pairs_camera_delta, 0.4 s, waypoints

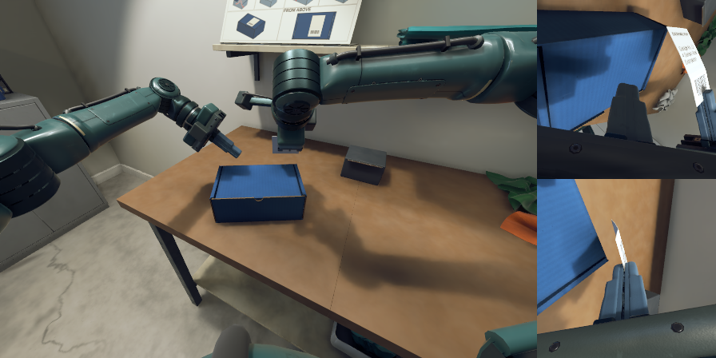R 46 -101 459, 5 11 99, 2 -99 10, 0. L -86 -70 507, 76 59 27, 64 -63 -43, 0. Base. Head -9 36. Camera 391, 0 -81 -59

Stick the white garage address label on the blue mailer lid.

R: position x=-53 y=+15 z=-10 rotation rx=-2.7 ry=-4.7 rz=-2.6 grip=+2 | L: position x=+0 y=+0 z=+0 grip=+2 | base forward=+0 left=+0 turn_left=+0.0
